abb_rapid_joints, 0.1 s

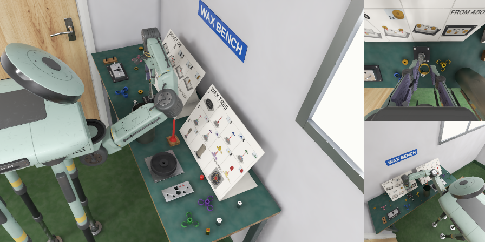R joints 10 117 -76 91 117 -102 86, 591 328 165, 0 0 -100, 2 -100 0, 26. Torso joints 572. Base. Camera 210 -836 1163, 30 61 -73, 92 -39 5
MoveAbsJ [9.7,116.6,-75.9,91.2,117.3,-102.0,86.5], vmax, fine, tool0;
g_MoveTo 25.7;
Set_torso [572.4];
Set_base [0.0,0.0,0.0];

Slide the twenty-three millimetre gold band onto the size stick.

MoveAbsJ [7.6,114.7,-75.1,90.4,115.3,-103.0,87.8], vmax, fine, tool0;
g_MoveTo 0.1;
Set_base [0.0,0.2,0.0];
